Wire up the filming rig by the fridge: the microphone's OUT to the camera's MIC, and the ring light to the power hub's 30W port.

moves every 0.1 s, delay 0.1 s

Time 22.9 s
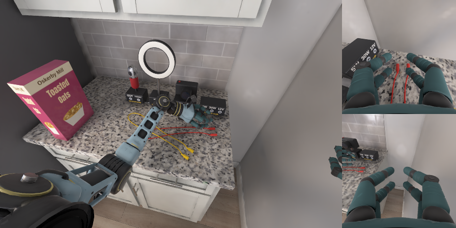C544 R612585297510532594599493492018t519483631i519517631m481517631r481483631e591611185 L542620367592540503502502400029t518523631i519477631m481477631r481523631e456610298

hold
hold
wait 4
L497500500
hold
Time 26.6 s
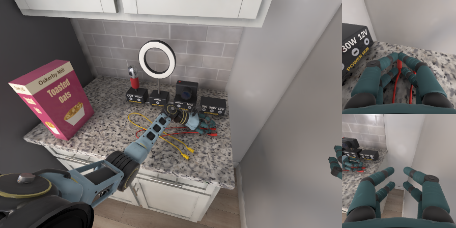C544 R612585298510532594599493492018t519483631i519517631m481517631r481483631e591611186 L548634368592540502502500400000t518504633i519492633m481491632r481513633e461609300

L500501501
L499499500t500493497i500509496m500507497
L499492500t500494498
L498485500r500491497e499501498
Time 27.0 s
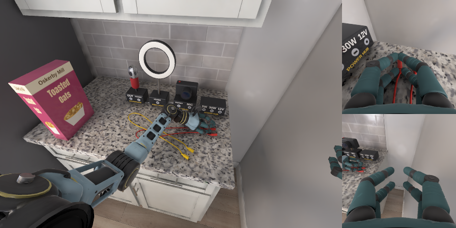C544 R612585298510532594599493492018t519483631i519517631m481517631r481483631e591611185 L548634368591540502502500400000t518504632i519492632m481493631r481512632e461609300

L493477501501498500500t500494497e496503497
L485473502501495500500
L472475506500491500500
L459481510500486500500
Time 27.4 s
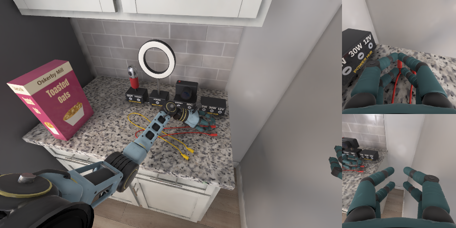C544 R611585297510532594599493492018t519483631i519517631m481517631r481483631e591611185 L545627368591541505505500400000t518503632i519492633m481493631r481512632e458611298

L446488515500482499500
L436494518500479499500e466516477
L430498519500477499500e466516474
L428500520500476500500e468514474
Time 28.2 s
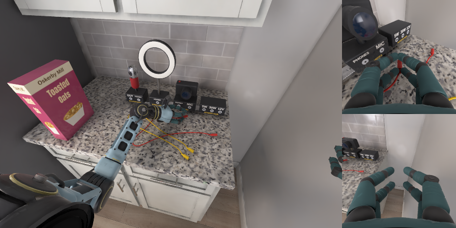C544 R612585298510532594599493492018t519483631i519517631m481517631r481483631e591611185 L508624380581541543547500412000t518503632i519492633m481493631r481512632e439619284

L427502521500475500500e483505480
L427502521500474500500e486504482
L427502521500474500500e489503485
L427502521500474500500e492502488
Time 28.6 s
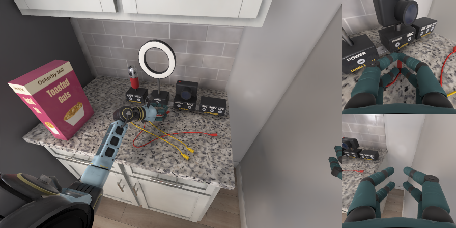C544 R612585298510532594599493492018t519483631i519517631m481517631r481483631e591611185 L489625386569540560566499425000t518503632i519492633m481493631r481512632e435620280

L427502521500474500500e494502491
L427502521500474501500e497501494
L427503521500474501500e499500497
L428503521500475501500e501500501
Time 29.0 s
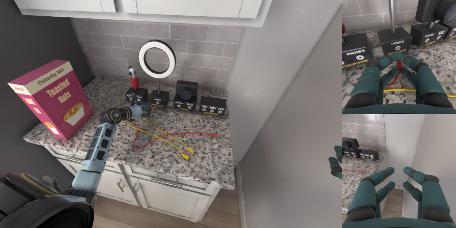C544 R612585298510532594599493492018t519483631i519517631m481517631r481483631e591611185 L466625393551540576583499445000t518503632i519492633m481493631r481512632e432620277

L434503519500476500500e503499504
L441502517500479500500e504499506
L454502514500483500500
L466501510500487500500
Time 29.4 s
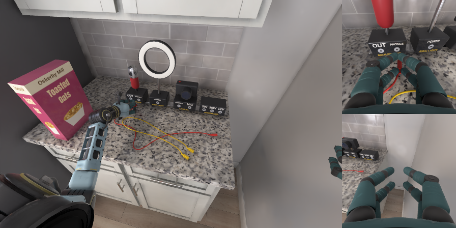C544 R612585298510532594599493492018t519483631i519517631m481517631r481483631e591611185 L445626399531541586594499467000t518503632i519492633m481493631r481512632e432620277

L479501506
hold
hold
hold
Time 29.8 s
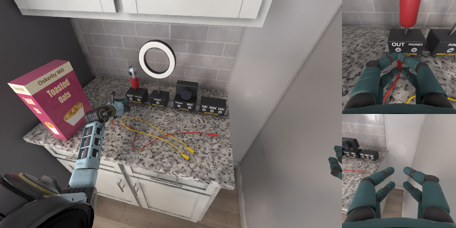C544 R612585298510532594599493492018t519483631i519517631m481517631r481483631e591611185 L437627402521541589597499477000t518503632i519492633m481493631r481512632e433620279

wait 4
L501499499
hold
hold
hold
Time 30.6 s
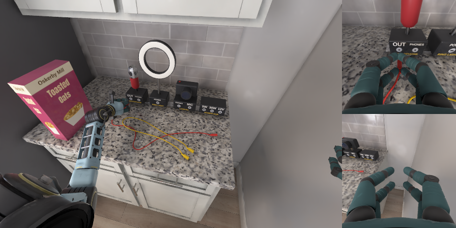C544 R612585298510532594599493492018t519483631i519517631m481517631r481483631e591611185 L437627402521541589597499478000t518503632i519492633m481493631r481512632e433620279

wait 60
L500499500
L500498502501501500500
L500498506
L500497509501502500500
L501497512501502500500
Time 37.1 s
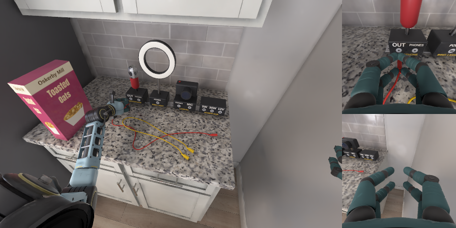C544 R612585298510532594599493492018t519483631i519517631m481517631r481483631e591611185 L437626403521540589597500477000t518503632i519492633m481493631r481512632e433619280

L501497512501502500500
L501497511501502500500
L501498509
L501499507
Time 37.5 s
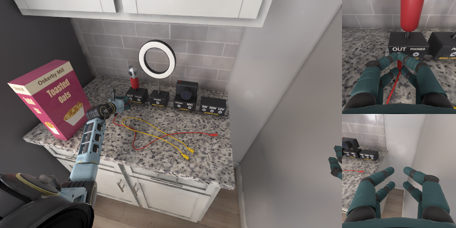C544 R612585298510532594599493492018t519483631i519517631m481517631r481483631e591611185 L437626407523539589597500475000t518503632i519492633m481493631r481512632e432617284

L501499505
L501499504
hold
hold
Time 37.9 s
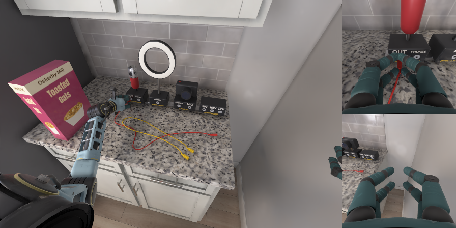C544 R612585298510532594599493492018t519483631i519517631m481517631r481483631e591611185 L438626409524539589597500474000t518503632i519492633m481493631r481512632e432617285

L500499500
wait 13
L500499500
L501499501
L501499503
L501500505
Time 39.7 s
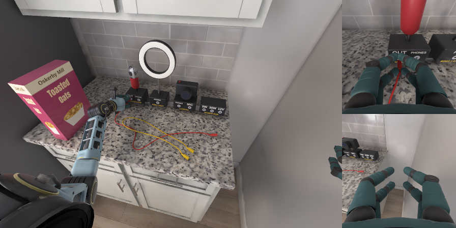C544 R612585298510532594599493492018t519483631i519517631m481517631r481483631e591611185 L438626410524539589597500474000t518503632i519492633m481493631r481512632e432616286

L501500506
L502500506
L502500507
L502501507
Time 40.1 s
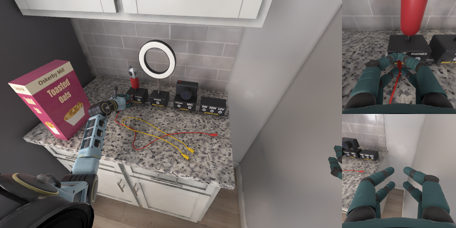C544 R612585298510532594599493492018t519483631i519517631m481517631r481483631e591611185 L438626411524540589597500474000t518503632i519492633m481493631r481511632e432616287

L501501508m500506498
L502501508
L502501509
L503502510
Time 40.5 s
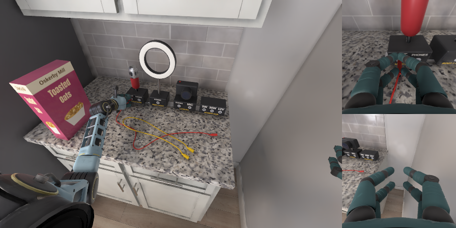C543 R612585298510532594599493492018t519483631i519517631m481517631r481483631e591611186 L438626413524540589597500474000t518503632i519492633m481493631r481511632e432615289

L502502509
L502501508
hold
L502502508
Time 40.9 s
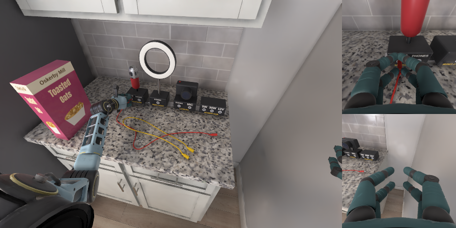C543 R612585298510532594599493492018t519483631i519517631m481517631r481483631e591612186 L439626414524540588597500474000t518503632i519492633m481494631r481512631e433615291

Le506499505
Li500509496
hold
Li500508496
Lt500495497
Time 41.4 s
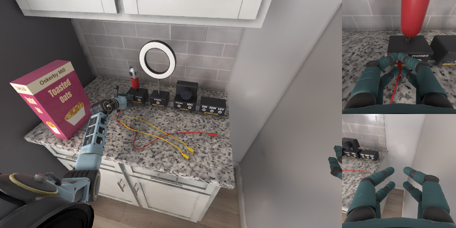C543 R612585298510532594599493492018t519483631i519517631m481517631r481483631e591612187 L439626414524540588597500474000t518504631i519492632m481494631r481512631e434615291

hold
Lt500496498i500508497
Li500507497
L502501507t500496498
L501501505
L501500502t500496498i500506497
L500500500
L500499499t500497498
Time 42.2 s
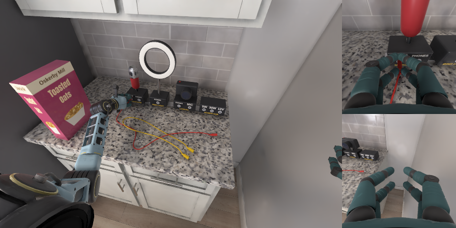C544 R612585298510532594599493492018t519483631i519517631m481517631r481483631e591611186 L439626413524540589597500474000t518504631i519492632m481493631r481511631e433615290

L500499498
L500499498
hold
Lt500501499i500501498m500502498r500496498
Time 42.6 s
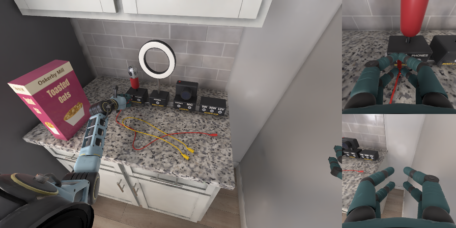C544 R612585298510532594599493492018t519483631i519517631m481517631r481483631e591611185 L438626412524540589597500474000t518504631i519492631m481493631r481511632e433616288

Lt500509500i500494499m500495499r500502499
L499500499t500513500i500490500m500491500r500506500
Lm500491500
Lr500505500
Lm500497500r500502500
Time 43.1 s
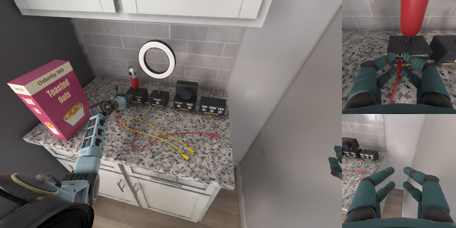C544 R612585298510532594599493492018t519483631i519517631m481517631r481483631e591611185 L438626412524539589597500474015t518516631i519485631m481486631r481515631e433616288

hold
L500498498
L500496497t500499500i500501500
L499493494
L497488488
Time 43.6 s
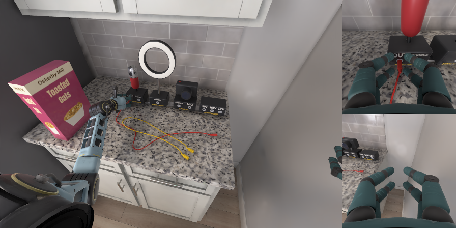C544 R612585298510532594599493492018t519483631i519517631m481517631r481483631e591611185 L438625412524539589597500474019t518517631i519482631m481483631r481517631e433616287

L496482481
L493476470
L491471462e493509474
L490471457e493509471
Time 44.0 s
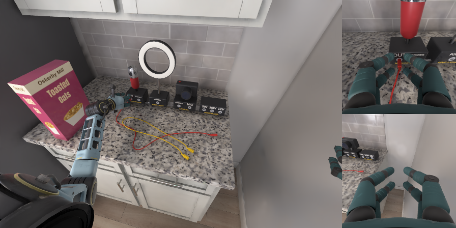C544 R612585298510532594599493492018t519483631i519517631m481517631r481483631e591611185 L437621407523539589597500475017t518517631i519483631m481483631r481517631e432617284

L491473457
L492478464
L494484473
L496490484
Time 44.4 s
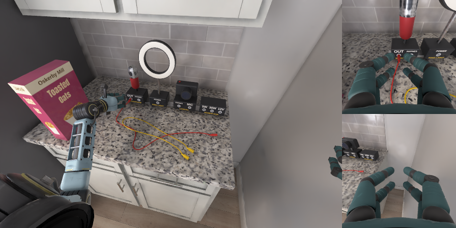C544 R612585298510532594599493492018t519483631i519517631m481517631r481483631e591611185 L434613395523539589597500475017t518517631i519483631m481483631r481517631e429620275

hold
hold
hold
hold
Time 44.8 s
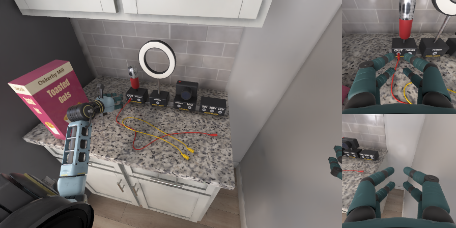C544 R612585298510532594599493492018t519483631i519517631m481517631r481483631e591611185 L433611391524539589597500474017t518517631i519483631m481483631r481517631e428620273

hold
L504498499501500497500
L512494500501501491500e502501501
L526487501502502481500e502501501
L540478501503504469500e501500501
L554469499503506456500e501500501
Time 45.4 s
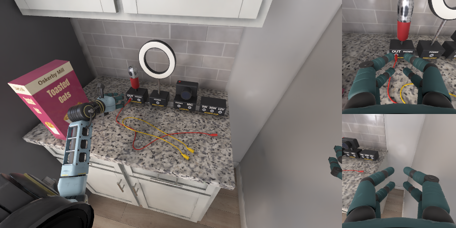C544 R612585298510532594599493492018t519483631i519517631m481517631r481483631e591611185 L436609392527537589596493474017t518517631i519483631m481483631r481517631e429620273

L565460495500509443500e502500500
L572452490496511430500e502501501
L574444485489515418500e503501501
L571439480481519407500e503501501
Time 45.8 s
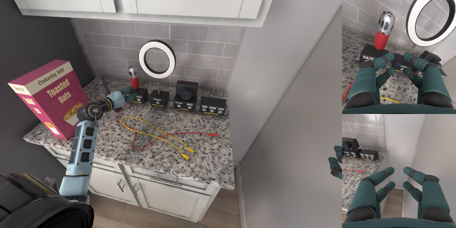C544 R612585298510532594599493492018t519483631i519517631m481517631r481483631e591611185 L458597391550512586572439467017t518517631i519483631m481483631r481517631e430620273

L563437476472524398500e503501501
L552440476462529391500e503501500
L541449479452534387500e504501500
L531464485443539384500e505501500
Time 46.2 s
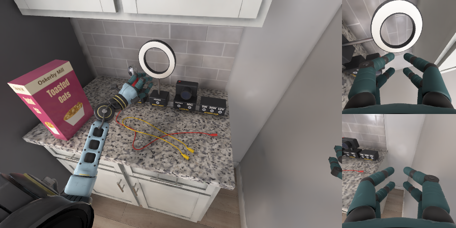C544 R612585298510532594599493492018t519483631i519517631m481517631r481483631e591611185 L477577384561473575474404486017t518517631i519483631m481483631r481517631e430620273

L527482492434542384500e507502500
L527504498427545385500e508502499
L532526501422545388500e508502499
L541545499418543393500
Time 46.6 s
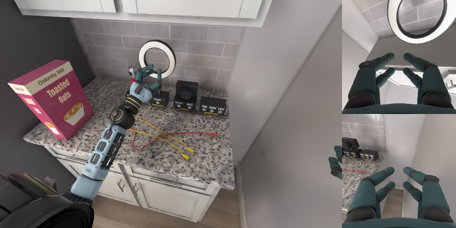C544 R612585298510532594599493492018t519483631i519517631m481517631r481483631e591611185 L485570382548455575413485546017t518517631i519483631m481483631r481517631e431621273

L552561492414540400500
L563572481412537409500e502501499
L571576468412533419500e501501500
L573574455414529430500e499500501
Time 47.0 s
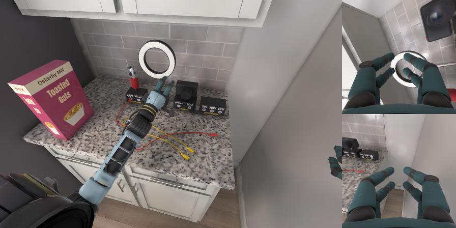C544 R612585298510532594599493492018t519483631i519517631m481517631r481483631e591611185 L498586381545477587486594532017t518517631i519483631m481483631r481517631e434622272

L571567444418525442500e499500501
L564557438424521454500e498499502
L555546436432518464500e498499502
L545535441443515473500e498499503
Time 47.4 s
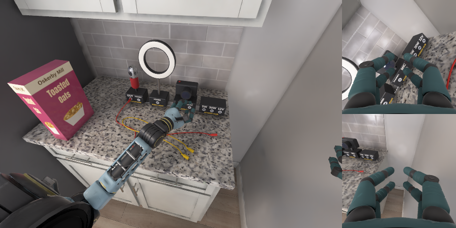C544 R612585298510532594599493492018t519483631i519517631m481517631r481483631e591611185 L523610364568516572549563440017t518517631i519483631m481483631r481517631e435622271

L533525450455512481500e498499503
L522516463468509488500e498499503
L512509477481506493500e499499503
L505504489490503497500e499499503
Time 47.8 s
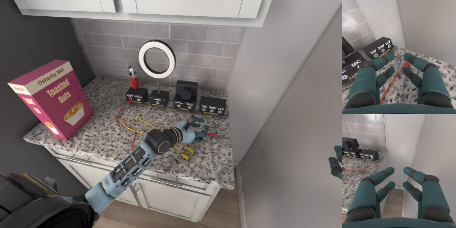C544 R612585298510532594599493492018t519483631i519517631m481517631r481483631e591611185 L534618349580530551549517414017t518517631i519483631m481483631r481517631e435622272

hold
hold
hold
hold
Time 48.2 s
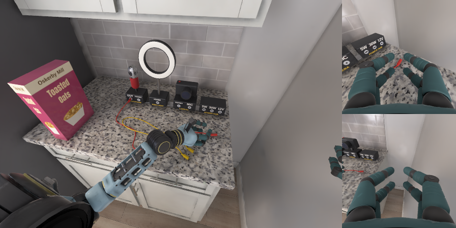C544 R612585298510532594599493492018t519483631i519517631m481517631r481483631e591611185 L535619347582531548547511413017t518517631i519483631m481483631r481517631e434622272

hold
hold
hold
L498499500
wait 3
Lt500499500i500501500m500501500r500498500
L501501501500502500500t500498500i500504499m500504499r500495499
L503503503499504501500t500497499i500506498m500505498r500494498
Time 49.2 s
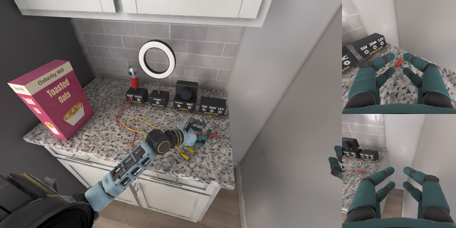C544 R612585298510532594599493492018t519483631i519517631m481517631r481483631e591611185 L535619348582531548547511413016t518516631i519484631m481483631r481516631e434622272

L507506506498508501500t500499500i500501500m500501500r500500499
L511509510497512502500i500498501r500502501
L515513513496516502500t500501501m500498501r500503501
L517516517495519503500
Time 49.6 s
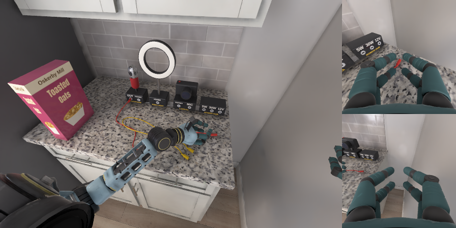C544 R612585298510532594599493492018t519483631i519517631m481517631r481483631e591611185 L537621349585533542541510410012t518515631i519486631m481486630r481514630e433620278

L519517519494521503500
L519517520494521504500
L518516518494520503500
L516514515495518503500
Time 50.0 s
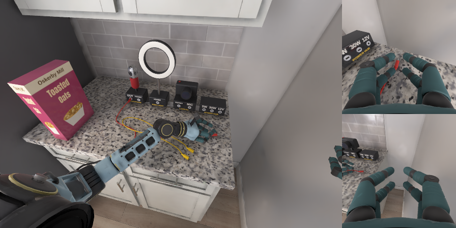C544 R612585298510532594599493492018t519483631i519517631m481517631r481483631e591611185 L543626354590537522522506403015t518516631i519484631m481485631r481515631e436614292

L512514511496514502500
L508513507498510501500
L504512504
L502510501
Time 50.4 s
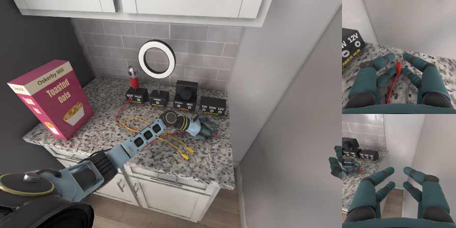C544 R612585298510532594599493492018t519483631i519517631m481517631r481483631e591611185 L547632358591540505504501400015t518516631i519484631m481485631r481516631e445610299

L500508500
L499506500
hold
hold
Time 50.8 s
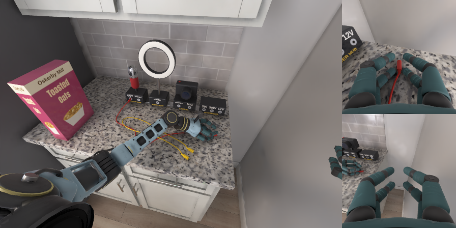C544 R612585298510532594599493492018t519483631i519517631m481517631r481483631e591611185 L548634358592540503503501400015t518516631i519484631m481485631r481516631e446610300

hold
hold
Lt500494499i500506499m500504500r500496500
hold
Lt500495500i500506500m500504500
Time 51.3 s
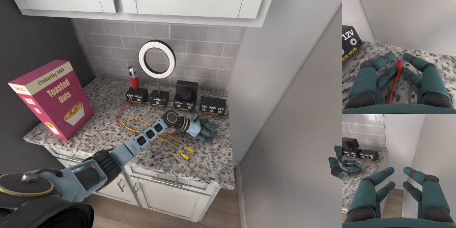C544 R612585298510532594599493492018t519483631i519517631m481517631r481483631e591611185 L548634359592540503503501400010t518513631i519486631m481486631r481515631e447610300

Lt500496500i500505500m500505500r500495500
Lt500496500i500504500r500494499
Lt500495500i500505500m500505500
Li500504500m500505500r500493499
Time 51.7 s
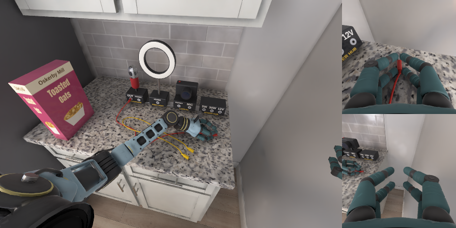C544 R612585298510532594599493492018t519483631i519517631m481517631r481483631e591611186 L548634359592540503503501400000t518507631i519492631m481491631r481514632e447610300

Lt500497500m500505500
Lm500501500r500496500
Lt500496498i500506497m500505498r500493497
Lm500505497
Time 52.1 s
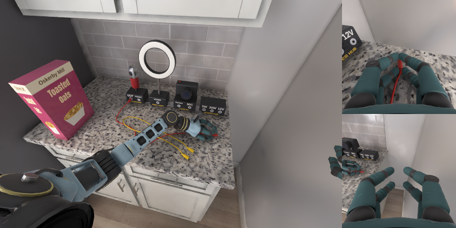C544 R612585298510532594599493492018t519483631i519517631m481517631r481483631e591611186 L548634359592540503503501400000t518506632i519493632m481493632r481514632e447610300

L500502500t500495498i500508497r500491497
L500499500i500507497m500505498
L500492500
L499484501500499500500r500492497
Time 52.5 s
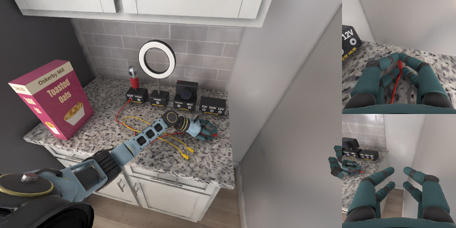C544 R612585298510532594599493492018t519483631i519517631m481517631r481483631e591611186 L548634359591540503503501400000t518505631i519493632m481495631r481514632e446610300

L498474501500497500500
L495468502500494500500
L491467505500490500500
L488470508500485500500
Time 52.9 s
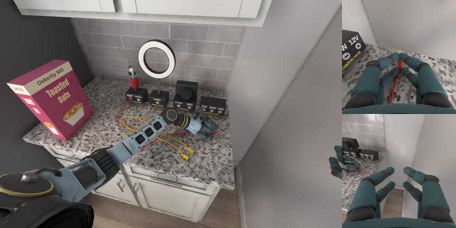C544 R612585297510532594599493492018t519483631i519517631m481517631r481483631e591611185 L548628359591541505505500400000t518505631i519493632m481494631r481512631e444609300

L485475512500480500500
L483480513500476499500
L481484514500474499500
L481487515501473499500
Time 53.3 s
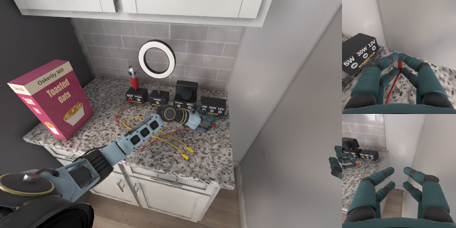C544 R612585298510532594599493492018t519483631i519517631m481517631r481483631e591611185 L543619363588541524527500404000t518505631i519493632m481494631r481512631e438610298

L481489515501473499500
L481492516501472499500
L481496516500472499500
L480499517500472499500
